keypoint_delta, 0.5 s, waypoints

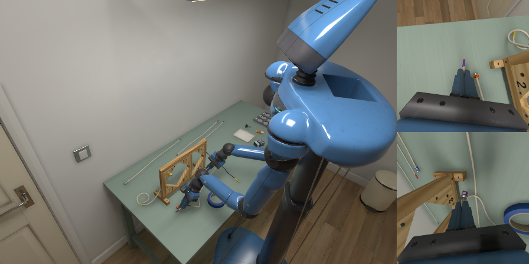R 108 1100 1083, -48 87 16, 69 48 -54, 4. L -44 1137 817, -45 86 -25, -47 1 88, 4. Base. Camera 1215, 2 60 80, 100 -4 0

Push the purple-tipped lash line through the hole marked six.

R488562513491497472484492475 L551493521497493599468498603 B500500500
